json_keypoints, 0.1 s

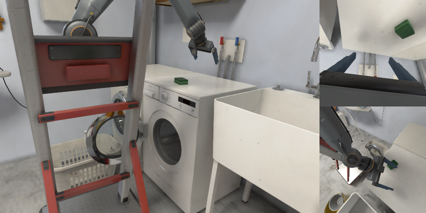R 94 -738 1028, 40 -68 -61, 90 41 12, 128. Camera -903 177 1167, 81 -49 -32, -50 -86 3
{"arm": {"points": [46.8, -655.6, 1101.1, 27.4, -768.2, 1018.6, 161.0, -707.0, 1036.4]}}

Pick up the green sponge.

{"arm": {"points": [70.8, -656.7, 1091.7, 73.5, -772.4, 1011.2, 190.5, -682.4, 1021.8]}}
